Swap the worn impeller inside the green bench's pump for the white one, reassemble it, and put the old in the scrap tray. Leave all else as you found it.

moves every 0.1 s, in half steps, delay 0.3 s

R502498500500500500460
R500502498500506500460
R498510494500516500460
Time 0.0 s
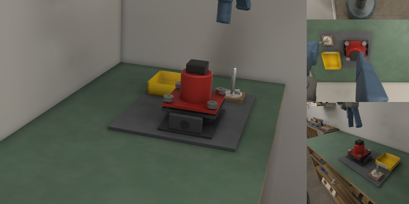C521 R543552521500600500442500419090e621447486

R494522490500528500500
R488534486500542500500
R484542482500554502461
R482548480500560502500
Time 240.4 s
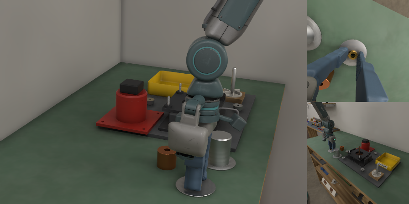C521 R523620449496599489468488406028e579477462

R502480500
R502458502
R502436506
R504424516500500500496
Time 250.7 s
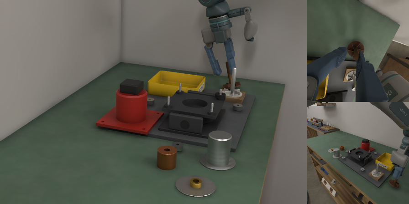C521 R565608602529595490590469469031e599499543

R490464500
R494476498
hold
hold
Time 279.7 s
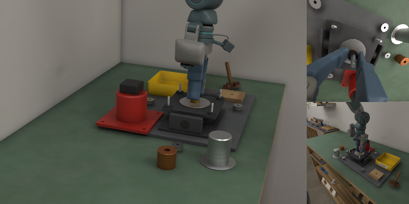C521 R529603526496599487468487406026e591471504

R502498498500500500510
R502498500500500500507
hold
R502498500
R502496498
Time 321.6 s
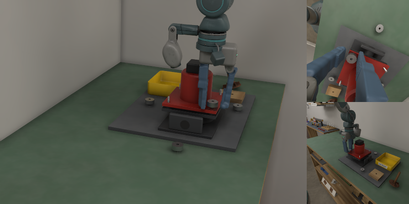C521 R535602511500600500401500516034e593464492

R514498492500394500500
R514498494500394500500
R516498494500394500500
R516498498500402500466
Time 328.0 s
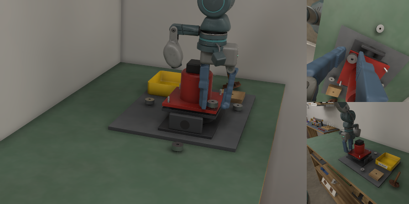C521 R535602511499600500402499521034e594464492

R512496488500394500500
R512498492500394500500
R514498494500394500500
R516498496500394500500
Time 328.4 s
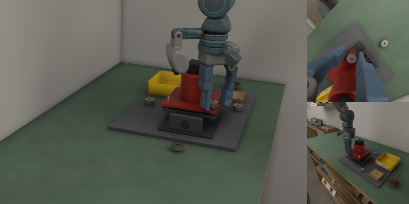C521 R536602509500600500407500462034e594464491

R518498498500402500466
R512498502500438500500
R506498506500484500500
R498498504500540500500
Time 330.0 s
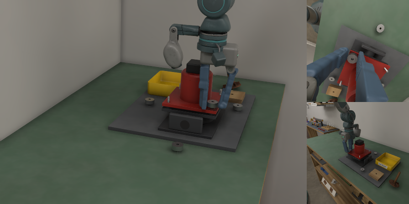C521 R535602512499600500402499521034e593464492

R512498488500394500500
R514498490500394500500
R514496492500394500500
R516498496500394500500
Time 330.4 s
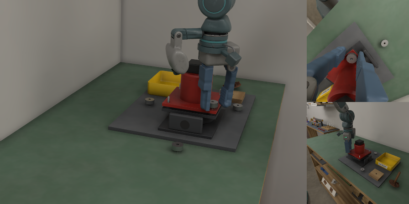C521 R536602510500600500407500462034e594464491

R516498500500402500466
R512498504500438500500
R506496506500484500500
R500496504500540500500
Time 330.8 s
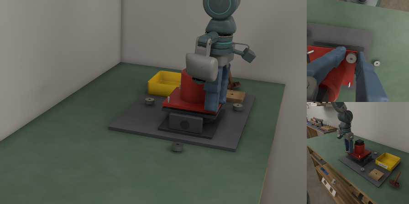C521 R538602508500600500461500408034e595463490

R494496500500582500500
R492496502500602500500
R492496504500606500500
R492496506500606500500
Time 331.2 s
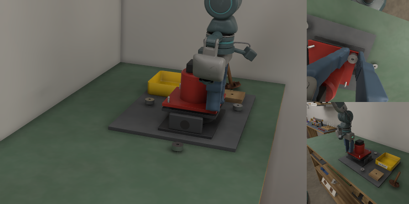C521 R539602509500600500459500409024e595462491

R494496508500606500500
R496496510500606500500
R496496510500600498510
R496496506500564498500
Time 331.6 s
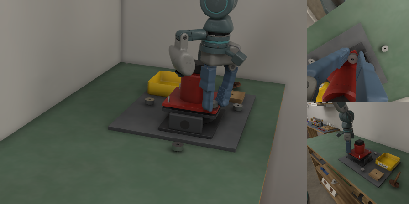C521 R536602510499600500406499465024e594463491

R496496502500516500500
R498498494500460500500
R504498490500416500500
R510498488500396500500
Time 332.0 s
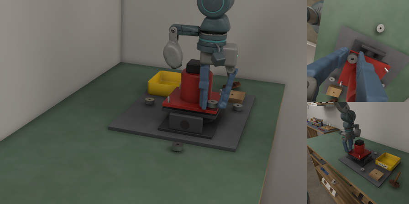C521 R535602512500600500402500521033e593464492

R514496488500394500500
R514498490500394500500
R514498492500394502500
R516498496500394500500
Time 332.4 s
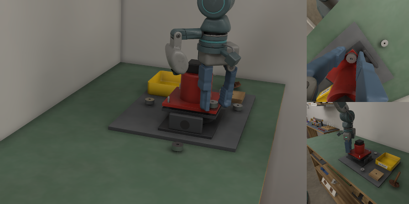C521 R536602510500600500407500462034e593464491

R518496498500402500500
R512498500500438500500
R506498500500476500500
hold
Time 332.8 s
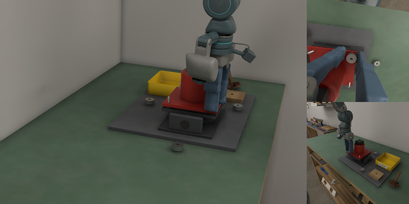C521 R538602508500600500461500408034e595463490

hold
R502496504500502500466
R502496506500508500500
R498498506500544500500
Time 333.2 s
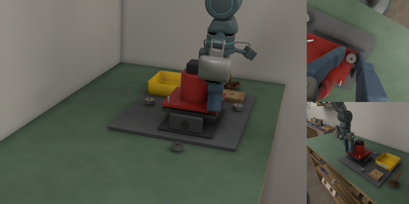C521 R539602508500600500479500402034e595462490

R494498500500584500500
R492498502500604500500
R492498504500606500500
R492498506500606500500
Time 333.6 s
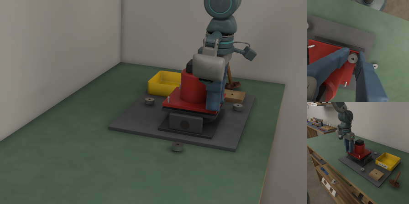C521 R539602509500600500458500409024e595463491

R494498506500606500500
R496498508500606500500
R496498508500598500510
R496498506500562500500
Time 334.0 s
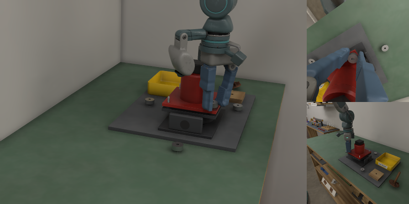C521 R536602510500600500406499465024e594463491

R496498502500516500500
R500498496500460500500
R506498490500416500500
R510496488500396500500
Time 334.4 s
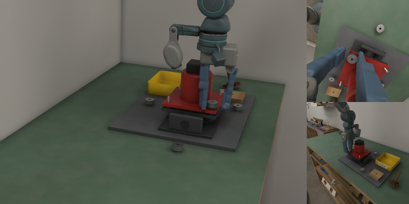C521 R535603512499600500402499521034e593464492

R512496488500394500500
R512496490500394500500
R514498492500394500500
R516498496500394500500
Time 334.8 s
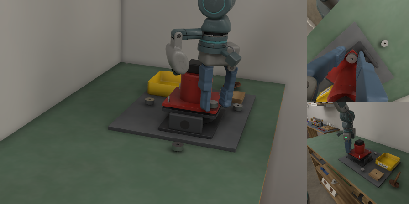C521 R536602510500600500408500462034e593464491

R516498500500402500466
R512498504500438500500
R508498506500484500500
R498496502500540500500
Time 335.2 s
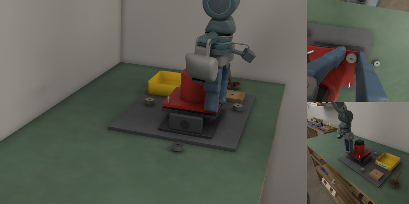C521 R538602508500600500461500408034e595463490

R494496500500584500500
R490496502500604500500
R492496504500608500500
R492496506500606500500
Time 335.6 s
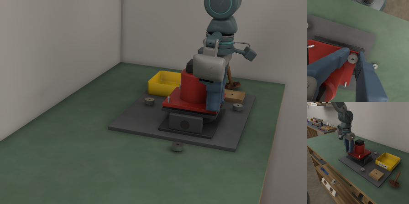C521 R539603509500600500459500409024e595463491

R494496508500606500500
R496496510500606500500
R496496510500598500510
R496496506500562500500
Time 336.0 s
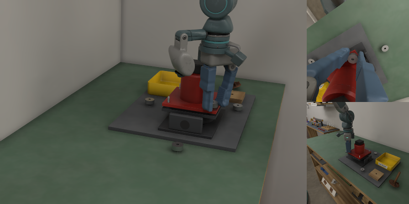C521 R536603510500600499406499465024e594464491

R496496502500516500500
R500498496500460498500
R506498490502416500500
R510498486500398500500
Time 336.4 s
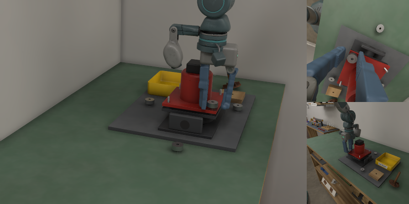C521 R535602512499600500402499521034e593464492

R512498488500394500500
R512498492500394500500
R514498492500394500500
R518498494500394500500
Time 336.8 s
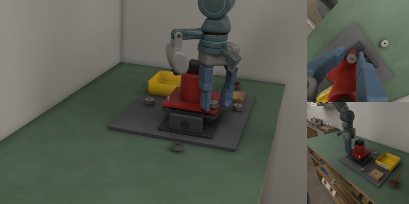C521 R536603509500600500407500462034e593464491

R518498498500402500466
R512496504500438500500
R506496506500484500500
R498498504500540500500
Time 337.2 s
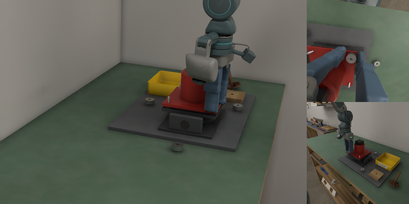C521 R539603508500600500461500408034e595463490

R492498502500584500500
R490498502500604500500
R490498504500606500500
R492498506500606500500
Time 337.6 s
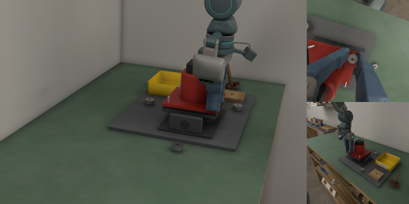C521 R539603509500600500458500409024e595463491

R492498508500606500500
R494498510500606500500
R496498510500598500510
R496498506500562500500
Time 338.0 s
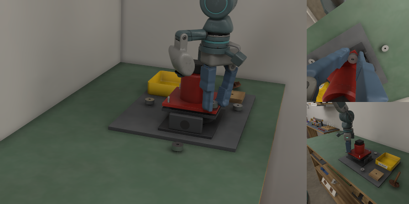C521 R536603510500600500406500465024e594464491

R496498502500516500500
R500498496500460500500
R506496490500416500500
R510496486500396500500
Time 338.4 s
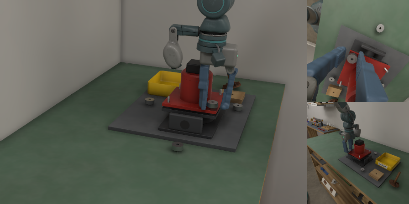C521 R535603512500600500402500521034e593464492

R512496488500394500500
R514498490500394500500
R514498494500394500500
R516498496500394500500
